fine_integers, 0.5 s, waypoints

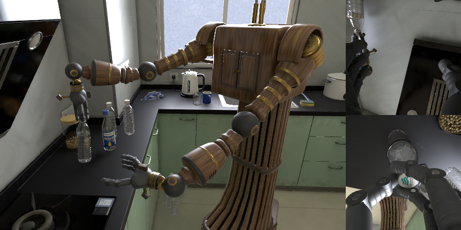R 692 -504 243, -2 -3 -100, -36 -93 4, 25, tips 0 -15 142, 23 -8 139, 0 28 147, -23 -5 143. L 737 -92 174, 46 -89 0, 89 46 1, 111, tips 0 65 145, 23 -64 146, 0 -64 147, -23 -63 147. Camera 1058 611 714, -60 -70 -39, -76 65 -1
69184,-50439,24293,30536,-5741,-211,2472,0,-1470,14227,2303,-817,13941,0,2772,14741,-2303,-459,14309,73740,-9174,17408,8581,13961,-8481,11126,0,6509,14548,2303,-6354,14646,0,-6387,14656,-2303,-6337,14695

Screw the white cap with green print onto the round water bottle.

69187,-50407,26179,30355,-5591,-225,987,0,646,13181,2303,-907,13939,0,-427,13539,-2303,-1264,13829,73658,-9159,17468,8583,13951,-8478,11188,0,6604,14541,2303,-6430,14614,0,-6425,14648,-2303,-6351,14707
